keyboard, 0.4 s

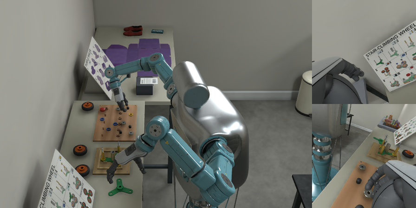R -161 1372 1899, 41 91 -2, -6 1 -100, 20, tips 17 22 107, 17 71 107, 6 43 74. L -95 1015 1016, 0 100 0, 96 0 29, 96, tips 15 12 123, 21 -106 124, 4 -106 125. Base. Camera 1437, 0 58 82, 100 0 0

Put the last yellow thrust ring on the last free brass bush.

R> d1 f18 w21 k1 q2 l1
